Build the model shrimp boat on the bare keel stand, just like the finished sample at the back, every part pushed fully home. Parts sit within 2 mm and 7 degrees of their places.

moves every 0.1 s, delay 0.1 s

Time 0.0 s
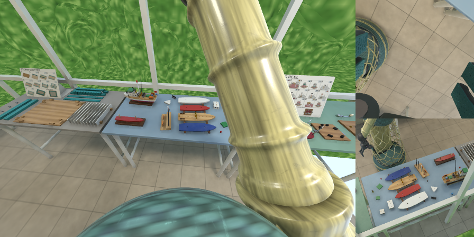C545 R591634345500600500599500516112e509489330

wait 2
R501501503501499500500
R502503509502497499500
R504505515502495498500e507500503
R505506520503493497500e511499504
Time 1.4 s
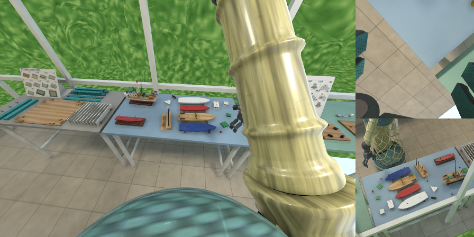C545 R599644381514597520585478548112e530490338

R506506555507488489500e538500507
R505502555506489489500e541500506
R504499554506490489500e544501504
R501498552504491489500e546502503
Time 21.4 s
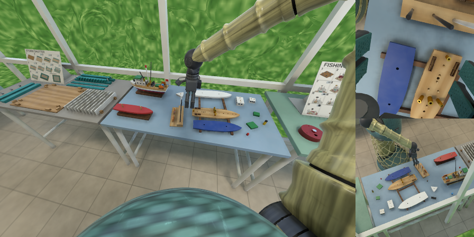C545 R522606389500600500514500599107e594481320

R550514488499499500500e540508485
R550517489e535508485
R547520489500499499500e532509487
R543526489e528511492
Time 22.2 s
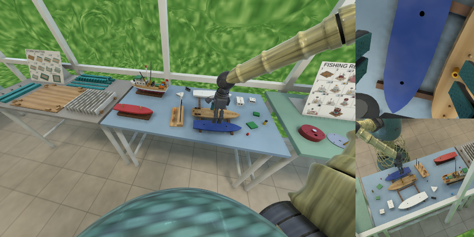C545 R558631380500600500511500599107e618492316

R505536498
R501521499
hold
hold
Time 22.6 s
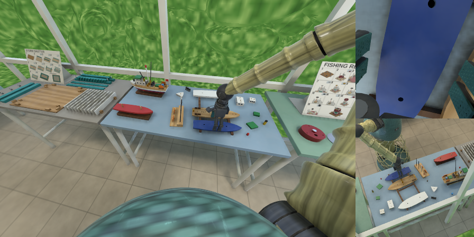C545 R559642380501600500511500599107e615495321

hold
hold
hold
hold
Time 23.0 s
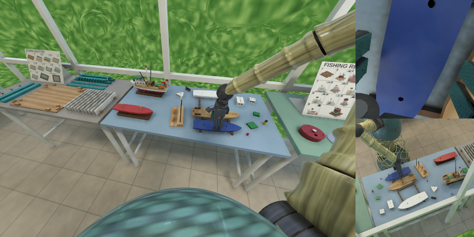C545 R559641380501600500511500599107e615495321

R499499500
hold
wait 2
R500506499
R500512499e500507507
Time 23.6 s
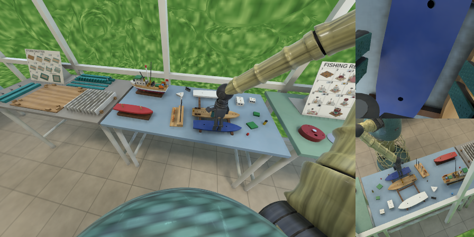C545 R559641380501600500511500599107e615495322

R500513499e500507507
R500510500
R499504500
hold
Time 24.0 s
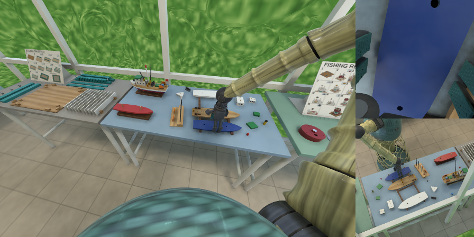C545 R559647380501600500511500599107e614498325

hold
R500500499500500500460
R500500500500500500460
R500500500500500500460
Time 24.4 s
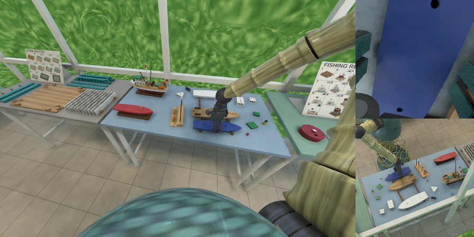C545 R559647379501600500511500599100e614497325

R500500500500500500460
R500500500500500500490
R500500500500500500490
R499500500500500500490
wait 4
R500483500500499500500
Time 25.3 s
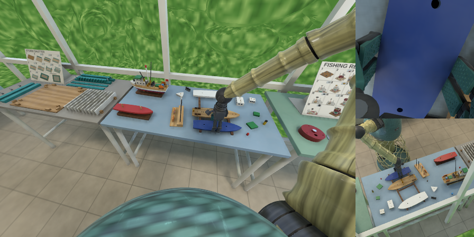C545 R559647380500600500511500599087e614498325

R499464500
R497452499e513483472
R496448500e512484471
R494447502e508484473
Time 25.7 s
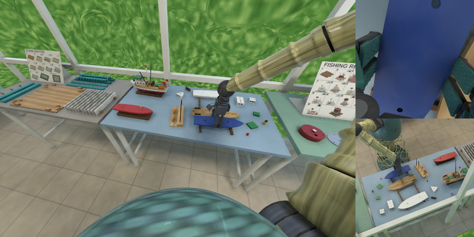C545 R559634380500600500510500599087e618493317

R491447503499501500500e504484476
R486448503e499484480
R481450504500501500500e494485485
R474454506e486485492
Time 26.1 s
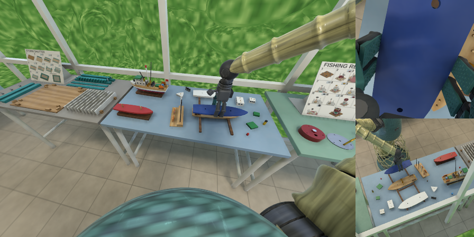C545 R554608381500600500511500599087e619484304

R467459508500501500500e480486499
R460467509e473487507
R455474511500501500500e468489512
R452482512500501500500e464491517
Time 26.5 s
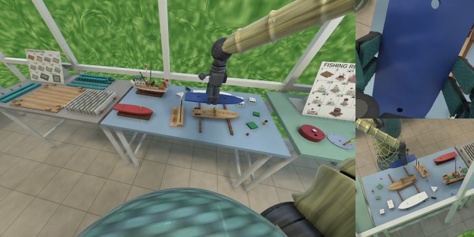C545 R541592384501600500513500599087e611479304

R450488512e462494519
R448494512500501501500e461496521
R448498512e460498521
R448501512e459500521
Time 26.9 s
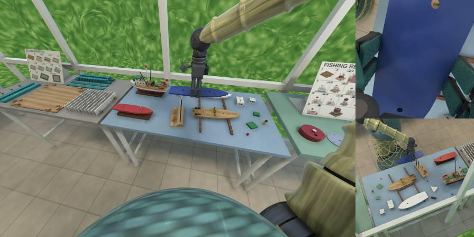C545 R516586390501600499514500599087e589475315

R448503512501501500500e458503521
R448505513
R448507512500501501500
R449508512500501501500
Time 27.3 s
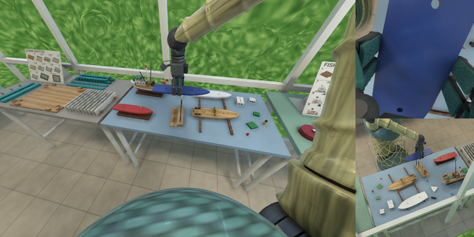C545 R493588395502600500516500599087e570477325

R449509512501501501500
R450511513501501501500
R449512513501501501500
R450513513e459518518
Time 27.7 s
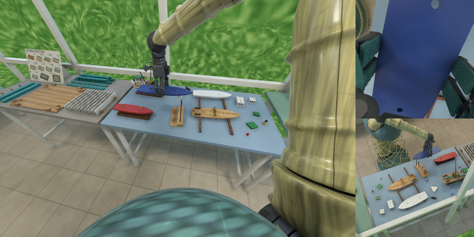C545 R473592400501600499517501599087e555481331

R450514512501501500500e460520517
R451515512e458521515
R451516512500501501500
R451517512500501501500
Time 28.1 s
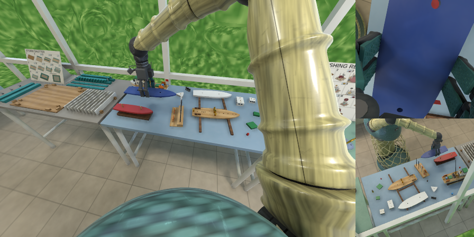C545 R451598406501600499518500598087e535489338

R452519512501501501500
R453522512
R455526512501501500500
R461532511
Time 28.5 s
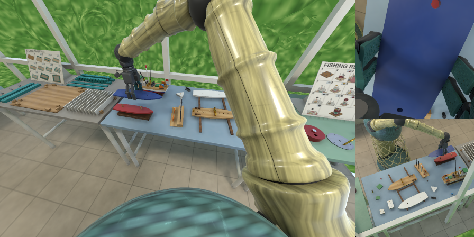C545 R429606411501600499519501598087e516502344

R468538509502501501500
R480537506502501501500e481529509
R492532503
R499519502
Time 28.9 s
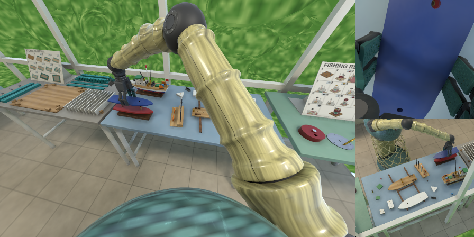C545 R414623414501600499521501598087e502519348

hold
hold
hold
hold
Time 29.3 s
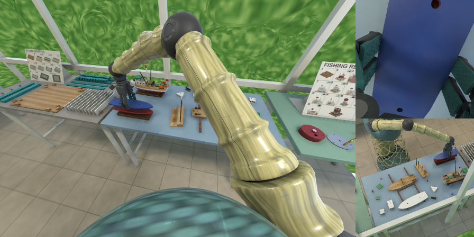C545 R414627415500600500521500598087e501520349

R501500500
hold
hold
hold
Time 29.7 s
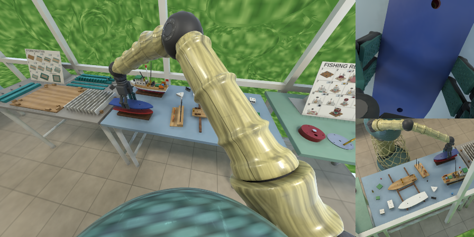C545 R414627415500600500521500598087e502519349

R501502500
R502504500499501500500
R502505500
R501505500
R500509499
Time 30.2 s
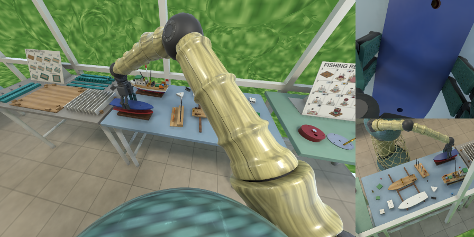C545 R415629415500600499522501598087e502521349

R500513500
R500516500
R501514500
R501510500
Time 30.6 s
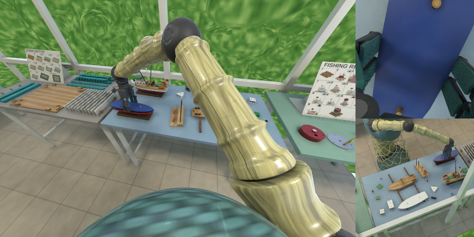C545 R415634414500600499521501598087e501523350

R500507500
R500504500
hold
hold
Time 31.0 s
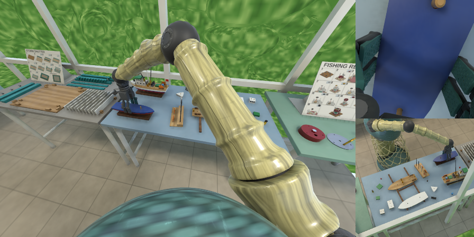C545 R415636415501600499522501598087e500524351

R500501500
R500500500500500500510
R500500500500500500509
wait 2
R500497500
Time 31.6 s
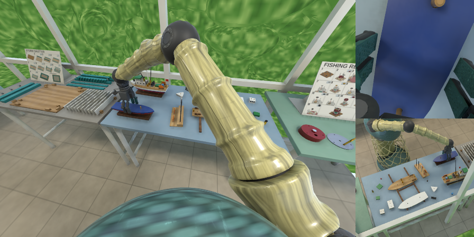C545 R415636415501600499522501598097e500524350

R500487500
R502476501
R515474505
R531479511500499500500
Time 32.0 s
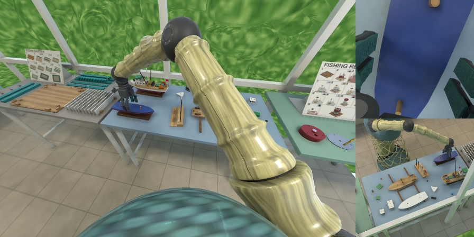C545 R416629415501600499522500598097e503519349

R543486517e535487508
R548493518499499500516
R550496519
R550497519500499500500
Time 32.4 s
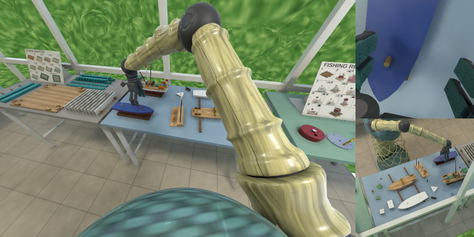C545 R432625421500600499520501598099e515515351

R550498518
R551499519500499499500
R550499519
R550499519500499500500e536500506
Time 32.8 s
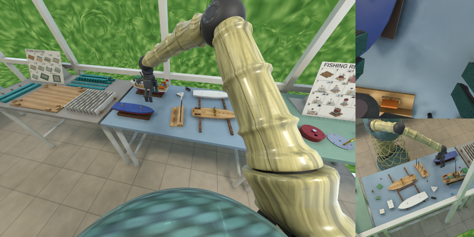C545 R458624430500600499519501598112e534512354

R550499519500499500500e536502506
R550500519e533503504
R550500519500499499500
R550500519
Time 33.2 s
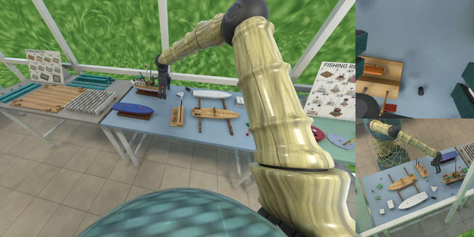C545 R477624438500600499517501598112e546512356

R550500519500499500500
R550501519500499500500
R550502519
R550502518500499499500e530509502
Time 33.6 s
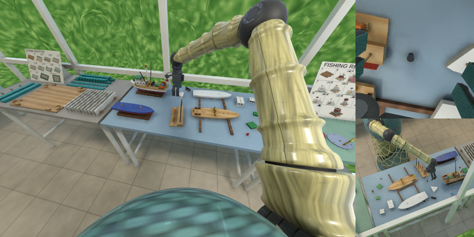C545 R500624446500600499516501599112e560514356

R550502518
R550502519500499500500
R549502519
R549503519501499500500
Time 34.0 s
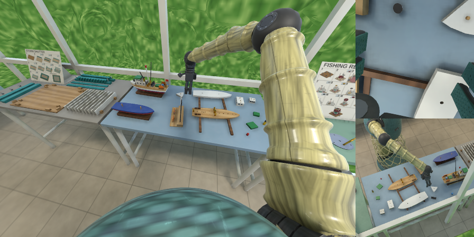C545 R525625456500600499514501599112e575520357

R550505519
R550506519500499499500e521518502
R549507518e520520503
R549510518
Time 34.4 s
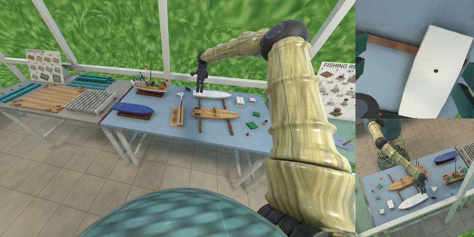C545 R545627463500600499513501599112e582526358

R548514518501499500500
R543520516
R530526511
R516527506
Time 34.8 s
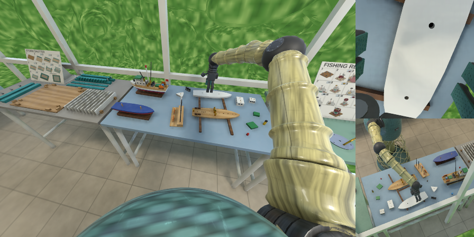C545 R567635472499600499511501599112e589539361

R505517502
hold
hold
R499499500
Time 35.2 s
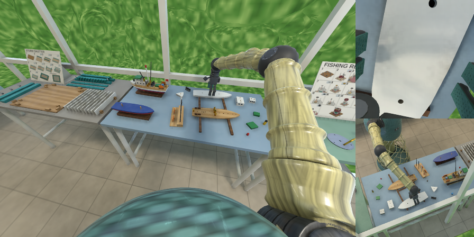C545 R570641473500600499511501599112e590541362

hold
R500504500
R500511499500499499500
R500515499
